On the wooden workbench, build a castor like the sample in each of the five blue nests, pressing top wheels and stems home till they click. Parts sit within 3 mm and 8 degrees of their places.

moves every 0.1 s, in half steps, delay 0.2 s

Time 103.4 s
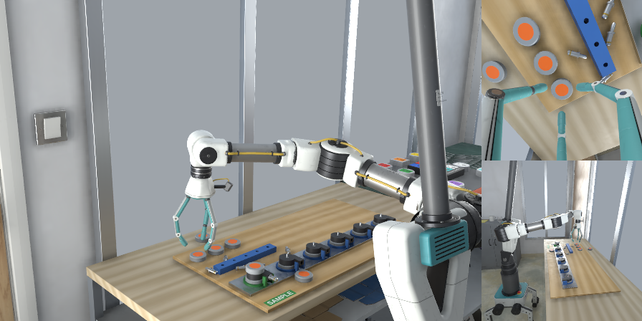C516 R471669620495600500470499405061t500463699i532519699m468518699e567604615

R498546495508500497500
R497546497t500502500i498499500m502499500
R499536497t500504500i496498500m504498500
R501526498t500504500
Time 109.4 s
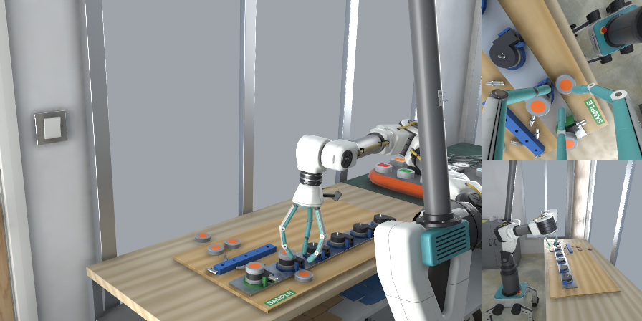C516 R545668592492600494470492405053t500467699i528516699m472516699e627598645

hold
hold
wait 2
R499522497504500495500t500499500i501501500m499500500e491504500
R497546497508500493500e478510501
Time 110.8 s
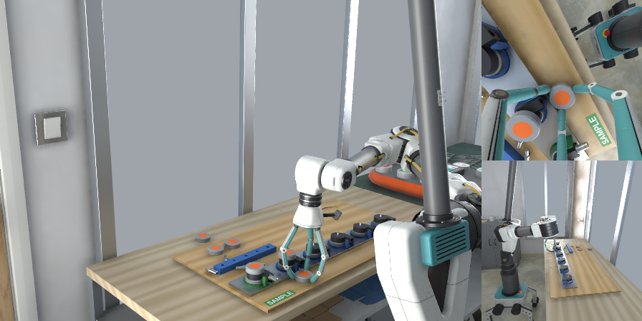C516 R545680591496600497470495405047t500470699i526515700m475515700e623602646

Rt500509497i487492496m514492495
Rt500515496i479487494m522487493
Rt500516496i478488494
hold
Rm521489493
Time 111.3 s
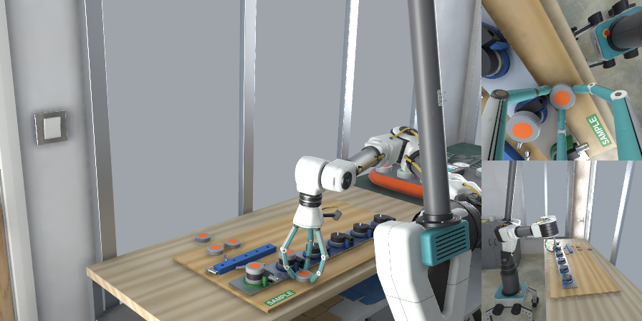C516 R545680591496600497470495405044t500472699i525514699m476513699e623602646

hold
R500480496t500527491i465480485m536481485
R500452496t500542482i447469471m553471471
R503422508t500546481i443467467m557468467
R510406527500502500500t500544482i442465466m558468466
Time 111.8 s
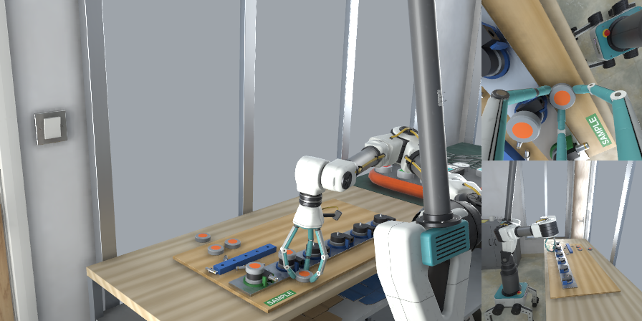C516 R545678591496600496470495405043t500473698i525515699m476514699e623601645

R520416556500508500500t500542483e559470497
R529446584500512500500e576490502
R536474607500514500500e591510507
R541494621500516500500
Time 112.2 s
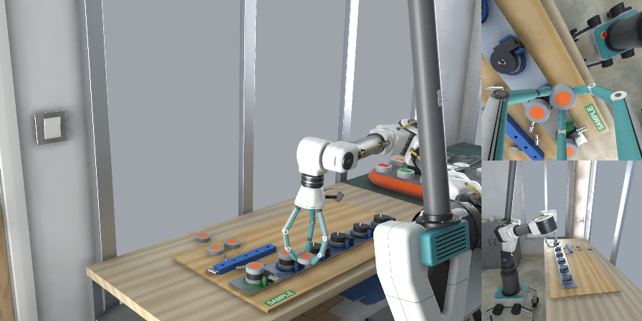C516 R548664599495600497466495406042t500475697i524516699m477514699e632595645

R539502615500514500500
R536514598501512498500m559469466
R526516572501508498500
R513512539
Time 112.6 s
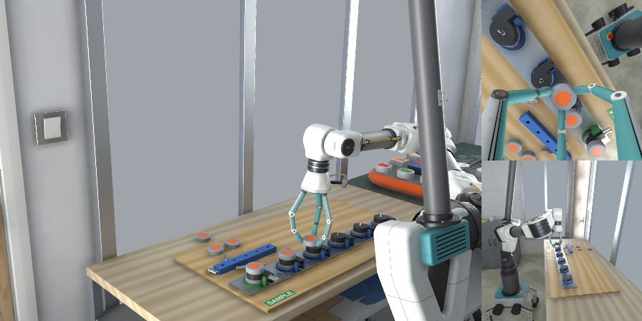C516 R555664619495600496459494409042t500475697i524516699m477514699e646600646

hold
hold
R499498497
hold
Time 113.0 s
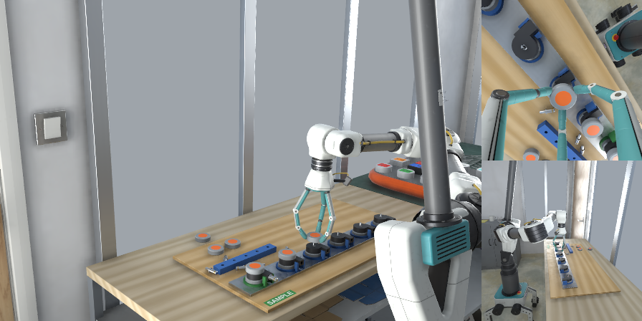C516 R556665624495600496457495410042t500475697i525515699m477514699e649602646

R499498497
R496502498497500501500
R496506498495500502500
R496514498
R499520497496500500500
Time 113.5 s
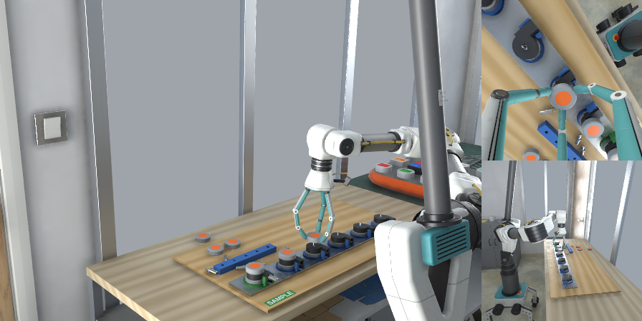C516 R556666624495600496457494410042t500475697i525515699m477514699e649602646

R497524497i442466466m559470466
R499524497
R499526497e504510502
R502526496
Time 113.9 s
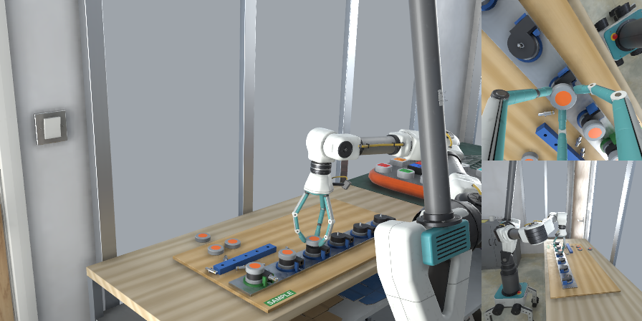C516 R556669624495600493457492410042t500475697i525515699m478515699e649605647

R500526496
Rt500543482i442466467m555465467
hold
hold
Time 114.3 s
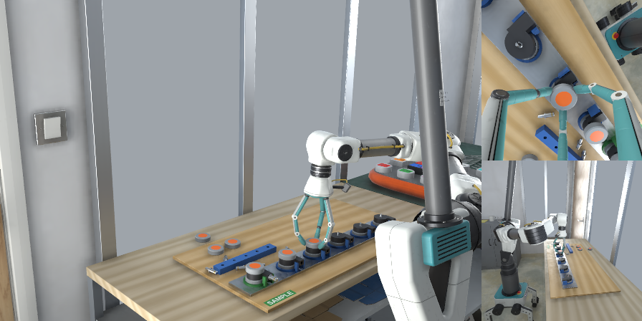C516 R556671624494600494457492410042t500475696i526516699m478516698e649604647

R499510497t500522493i468481488m531481488
R500500496t500500501i500500501m501500500
R500498496t500499500i501500500m500501500
Rt500499500i501500500m499501500
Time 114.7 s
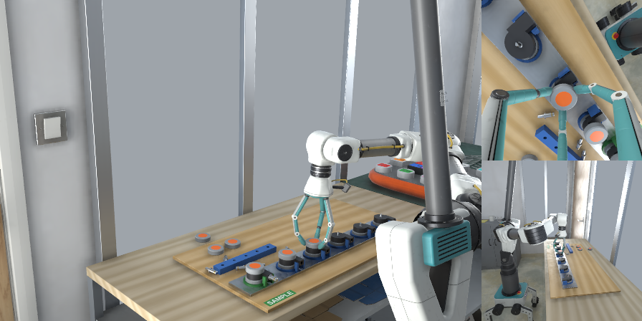C516 R556670624494600493457492410042t500475696i526516699m477515699e649604647

R500498496t500499499i501500500m499501500
R500490496t500498500i501501500m499501500
R497464497t500493501i505502500m493503500
R487442499t500491502
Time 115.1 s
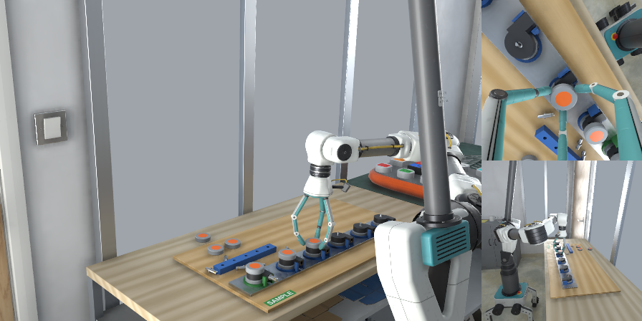C516 R556670624495600493457492410048t500472697i528517699m475517699e649604647

R453444502503498499500t500493502i503501500m494501500
R412466505503494497500e412476499
R381486509505492498500m499499501e383482496
R370496510505492498500e376486491
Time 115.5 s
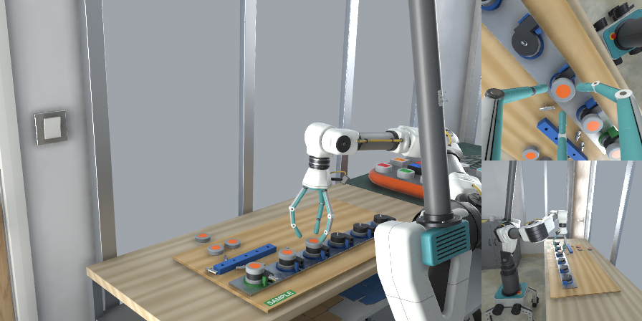C516 R549662625495600494458492410061t500463699i532519699m468519699e642600647

R370496508505492498500
R372498509505492498500
R371498511505492498500
R371500511505492498500
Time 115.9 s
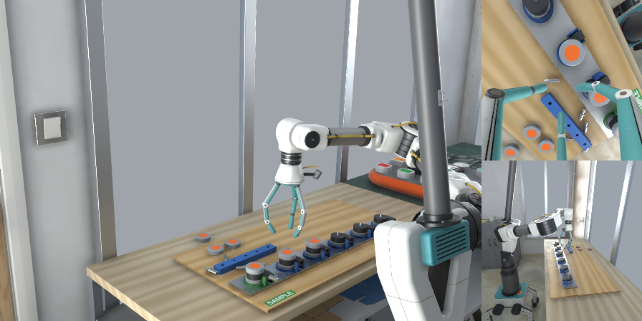C516 R530662627497600496462495408062t500463699i532519699m468518700e619598644

R371498511505492498500
R370500510504492500500e375506446
R372508509504492500500e375510437
R378520507504494500500e380518431
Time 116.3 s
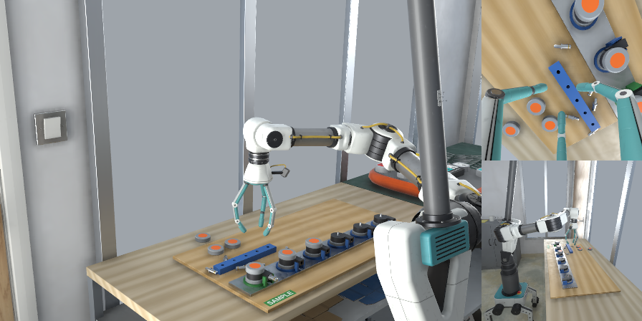C516 R505662629500600498467498406062t500463699i532519699m468518700e597599637

R395536507
R416544505504498502500
R449534505
R475518502
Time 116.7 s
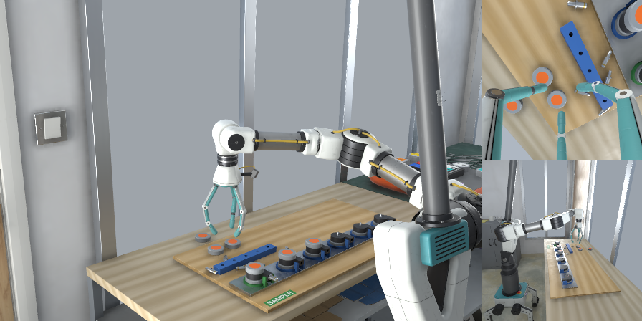C516 R488666631501600499470499405062t500463699i532519699m468518700e578602625

hold
hold
hold
hold
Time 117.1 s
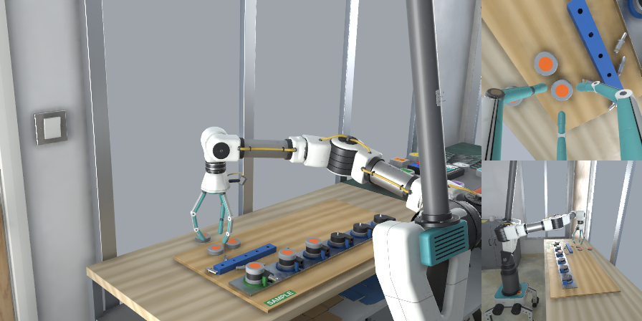C516 R483670632500600500470500405062t500463699i532519699m468518700e576604624

hold
R502514496
R502530496
R502544496
R502544496501502498500t500502501i498499501m503499500
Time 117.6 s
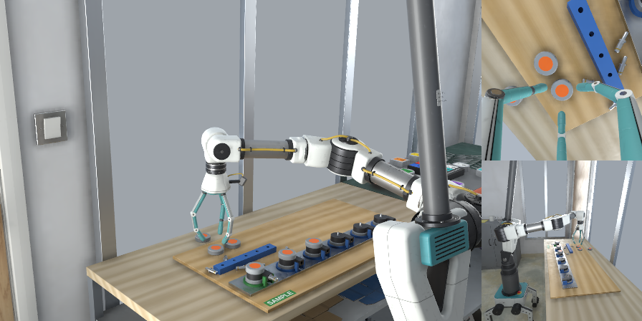C516 R483673631500600500470500405062t500463699i532519699m468518700e576605624

R499536497t500504501i496498501m505497500
R499526497t500504500i496497500
R499514497500500500500t500505500i495497500m505497500
Rt500506500i495497500m505497500
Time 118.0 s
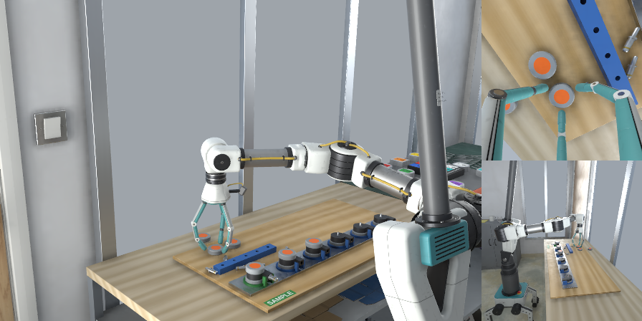C516 R483679631500600500469500405053t500467700i529517700m472516700e576609625

R502500496i495497500m505497500
Rt500501500i495497500m501500500
Rt500517495i478487493m522487493
R501494498t500536487i457475480m544475480
R501466498t500549478i442466465m559466464e497480492
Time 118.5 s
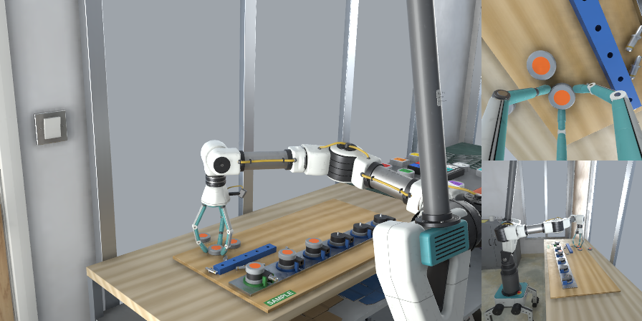C516 R484679631500600500469500405045t500471700i525514700m475514700e576609625

R503434497i442466465
R522408499t500545480i442464464
R548406500500502500500t500543481m559467464
R586432509500504500500t500543482i443462464
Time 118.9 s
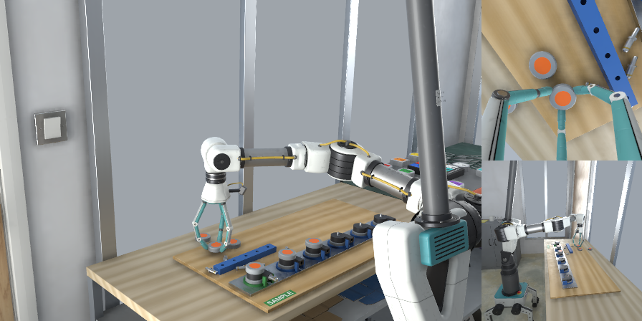C516 R484673631500600500469500405041t500475697i523517700m476514699e577604625

R611462512500506500500e607476565
R630488514i444463465e622488570
R635496514498506499500e625492563
R635498512498506499500e627498555
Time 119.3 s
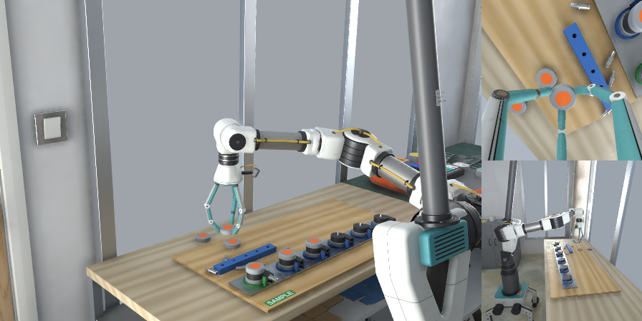C516 R501663634499600501467501406041t500475697i524516700m476514699e593599635

R635498512498506499500e627502546
R635498512498506499500e628506537
R635496512498506499500e628504529
R635498512499506497500m559468464
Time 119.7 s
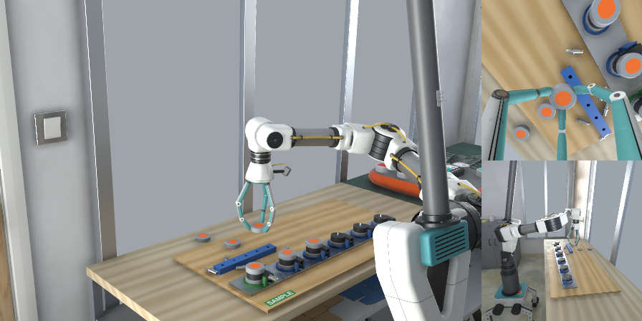C516 R524663637499600500464500407041t500475697i524516700m477514699e616598643

R633498513499506497500
R633498513499506497500
R633496513500506500500e633512498
R635496512500506500500t500542483i441465464m557467465
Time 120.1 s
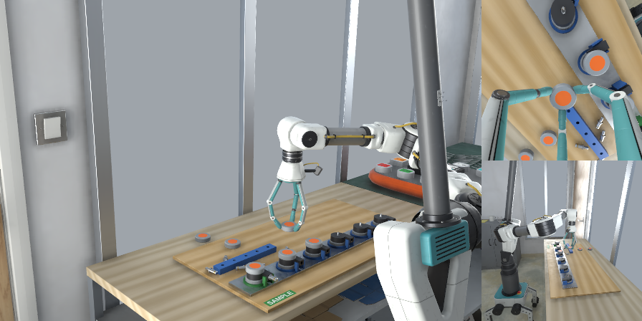C516 R544663639499600500461500408041t500475697i525515700m478515699e639600647

R633498513
R618508511499504497500
R598516508
R562514504
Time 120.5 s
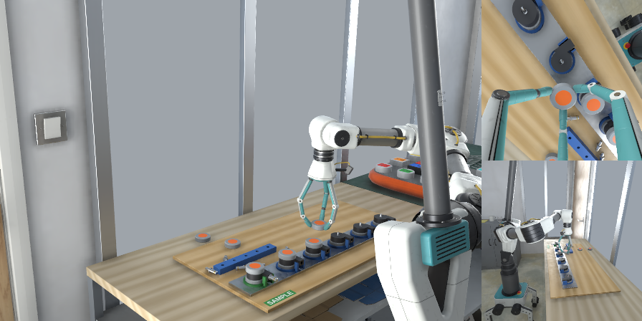C516 R570663642499600500458499409042t500475697i526515700m478515699e662603644

R530508501i440467464m556466466
hold
hold
hold
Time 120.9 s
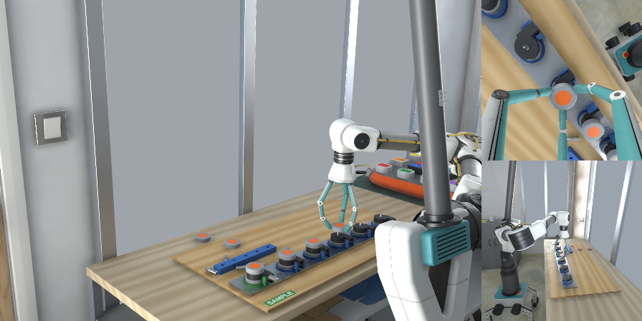C516 R578665643499600500457499410041t500475697i525515700m478515699e669605643

hold
R496500498496502500500
R496506500491502500500
R496512500m558467465
R496518498
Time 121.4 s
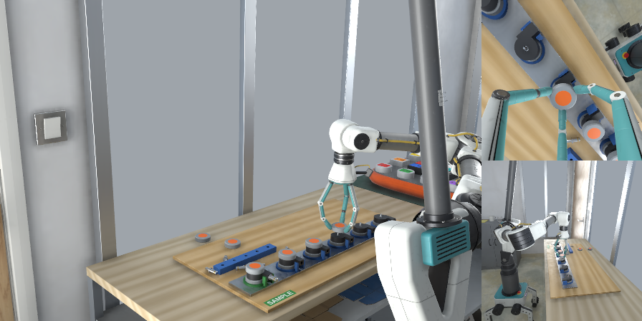C516 R577666643500600497456497410041t500475697i525516700m477515699e669606643

R499522497
R499524497
R499526497
R499526497e507506499
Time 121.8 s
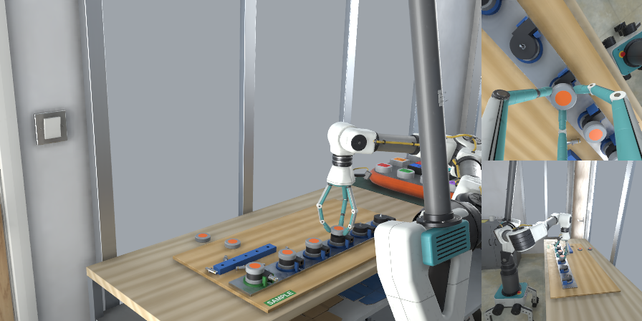C516 R577669643500600496456496410041t500475697i525516700m478515699e669608643

R499526497e509510500
Rt500544481i442465466m556466467e504508500
hold
R499522497498498499500
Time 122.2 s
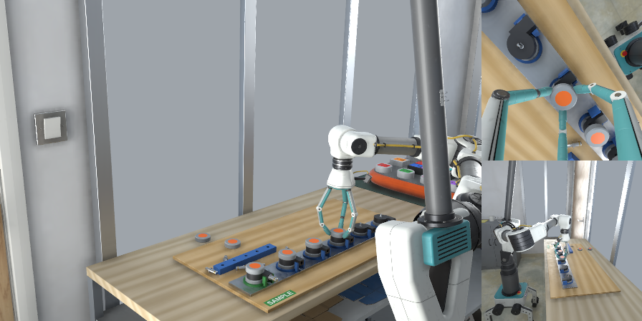C516 R577670643499600496456496410041t500475697i525516699m478515698e669607643

hold
hold
hold
R500510496t500523493i467481488m531481488
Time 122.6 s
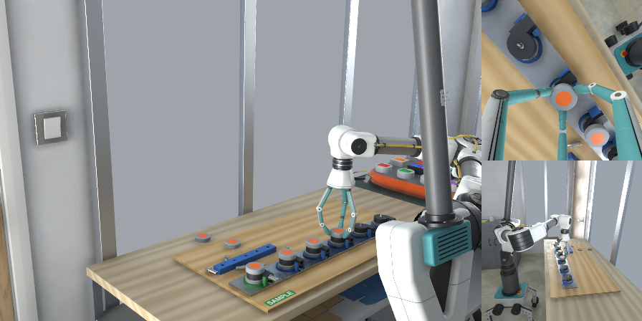C516 R577671643499600496457496410041t500476697i526516699m478515698e669608643

R500498496t500499500i500500501m500500501
R500498496i501500500
R502498496t500499500i501501500m499500500
R502496496t500499500i501501500m499500500
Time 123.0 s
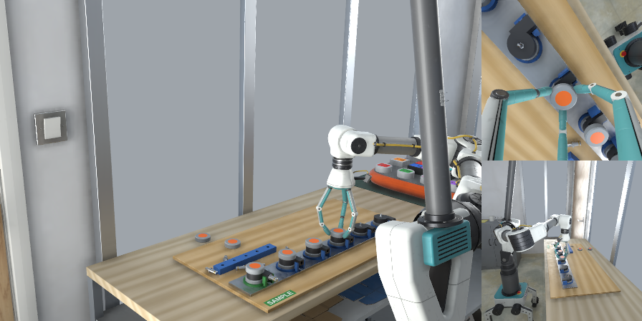C516 R577670643499600495457495410046t500473697i528517700m476516700e669607643

R500488496t500498500i501501500m499501499
R500464496t500492501i505502500m493503500
R495440497t500491502m492503500
R468432503500502500500i503501500m494502500
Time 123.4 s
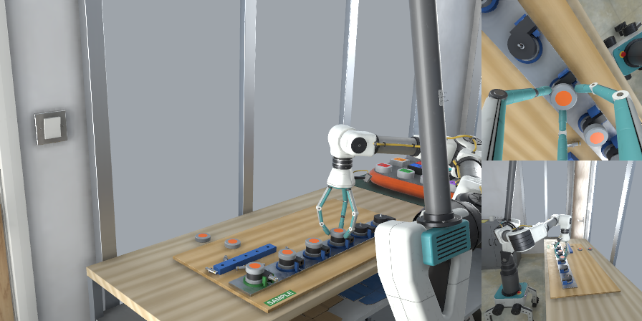C516 R577669643499600495457495410051t500470697i529518700m474517699e669607643

R437440508503504499500i501500500m498500500e438464511
R404462513t500499501
R386482518503504499500
R379492519503504499500
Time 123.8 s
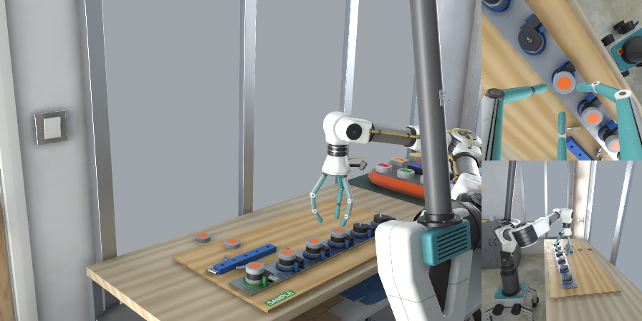C516 R569659645499600496455496411062t500463699i532519700m468519699e659601644

R378498520504504500500
R376498520504504500500e385490502
R377498518504504500500e384488494
R376498520504504500500
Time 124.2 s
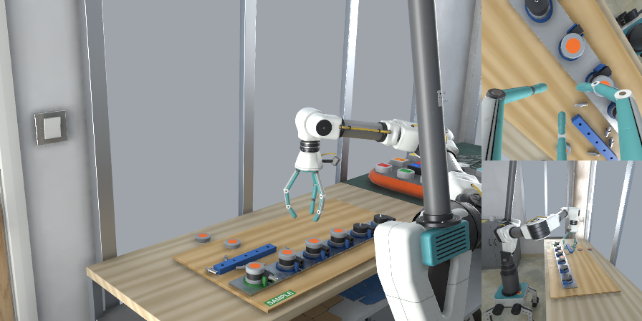C516 R548658649500600497453498412062t500463700i532519700m468519699e639599646

R379500519504504500500
R390500517505504503500
R407498514505504503500
R441496508
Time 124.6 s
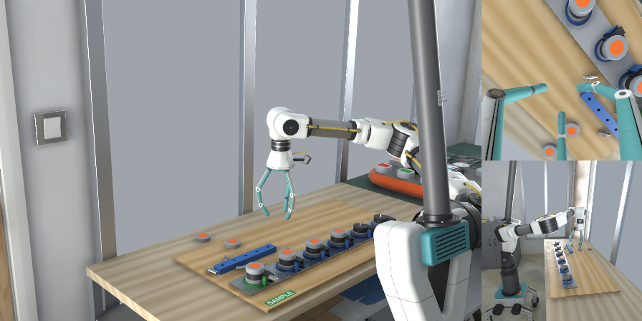C516 R525658653501600499451500413062t500463700i532519700m468519699e618597643

hold
R492498498
hold
hold
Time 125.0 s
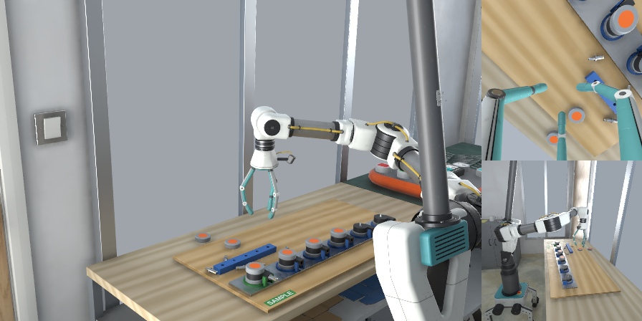C516 R520658654500600500450500413062t500463700i532519700m468519699e611598642

hold
hold
B501501500
B506508500
B514521500
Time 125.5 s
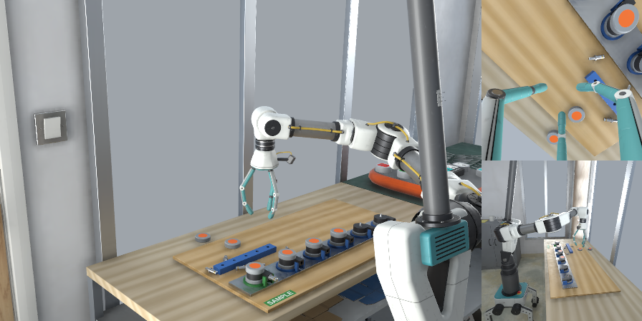C516 R520658654500600501450500413062t500463700i532519700m468519699e611598642

B521533500
B524537500
B522532500
B514519500
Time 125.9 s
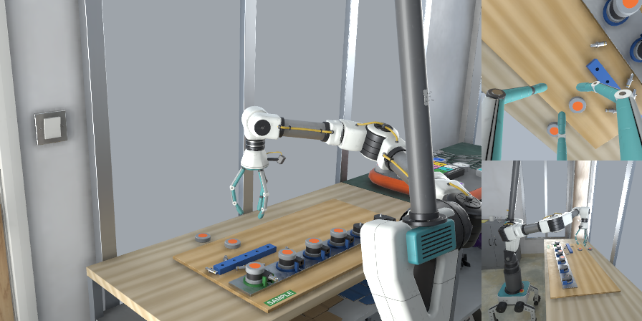C516 R503659652500600501450501413062t500463700i532519700m468519699e595598640

hold
hold
hold
hold
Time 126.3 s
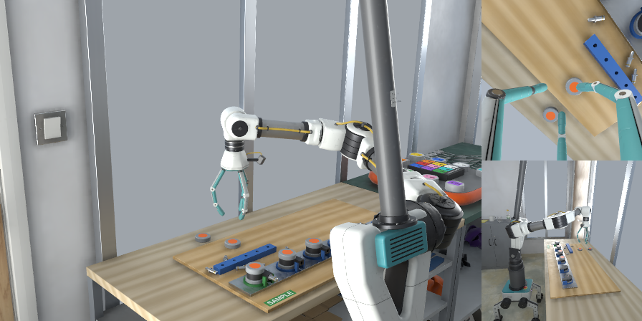C516 R499658652500600501450501413062t500463700i532519700m468519699e591598641

hold
hold
hold
hold
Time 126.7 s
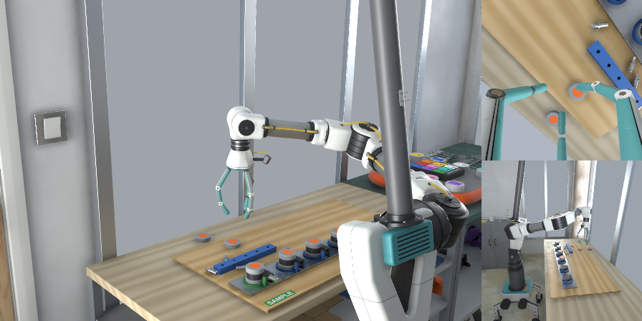C516 R500658653500600500450500413062t500463700i532519700m468519699e591598641

hold
hold
R476498504501500503500
R446500512500500504500
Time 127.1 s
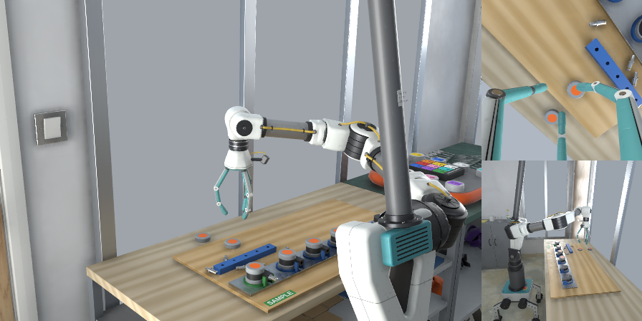C516 R500658653500600501450500413062t500463700i532519700m468519699e591598641

R416508520499500506500
R400518524499500506500
R399538523
R406554522502500505500
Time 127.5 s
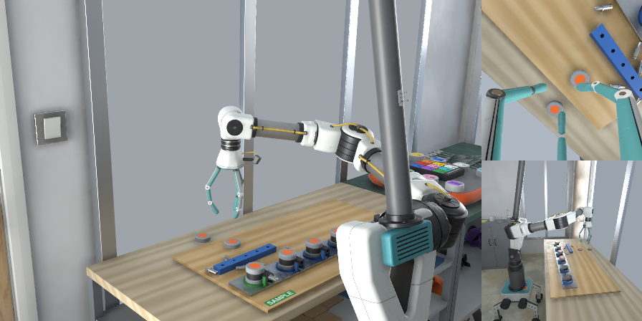C516 R488660656497600500450498413062t500463700i532519700m468519699e580600637

R423564519e417540459
R443562513e436534466
R468542507e459526479
R486520502e481516489
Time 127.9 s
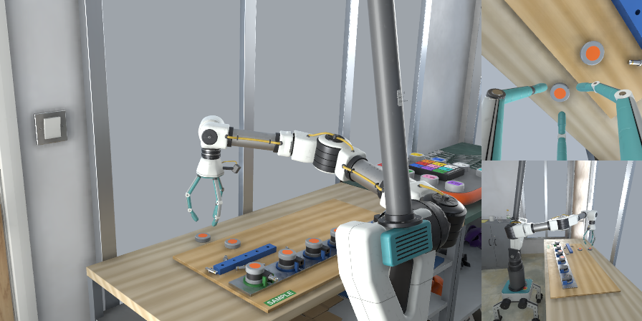C516 R473671660495600500450498413062t500463700i532519700m468519699e565606630

hold
hold
hold
hold
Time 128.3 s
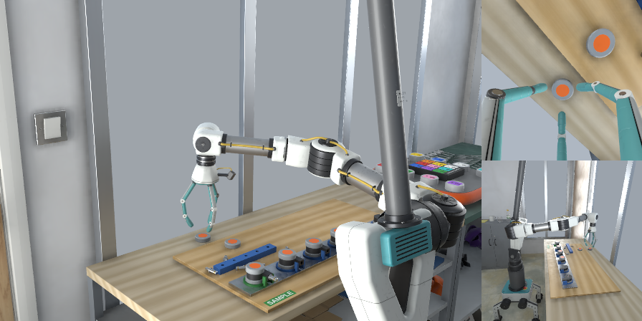C516 R472673661495600500450498413062t500463700i532519700m468519699e563607629

hold
R500498496
R501498494
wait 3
R500514496
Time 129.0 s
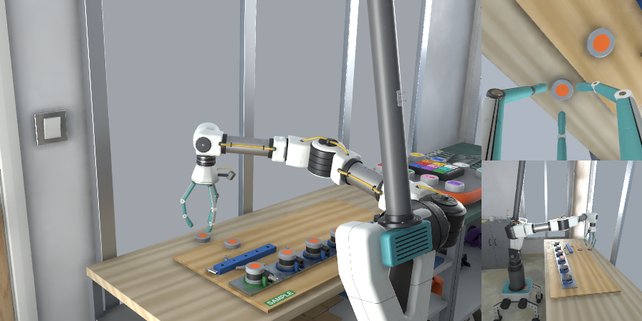C516 R472673660495600500450498413062t500463700i532519700m468519699e563607630

R498532495
R499544497500498500500
R499544497t500503500i497498500m502499500
R499534497t500505500i496497500m504497500
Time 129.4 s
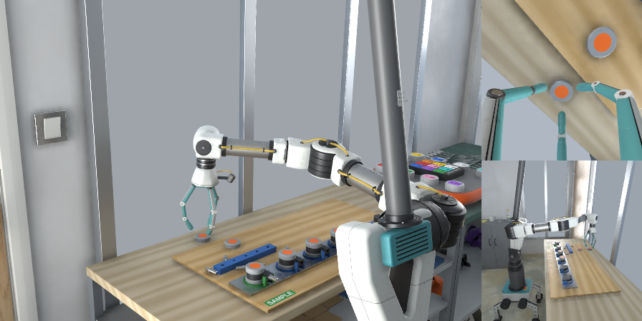C516 R472678660495600500451498413062t500463700i532519700m468519699e563610630

R500526496t500505500i496497500
R502516496t500505500i495497500m504497500
Rt500505500i495497500m504498500
Rt500505500i495497500m504498500
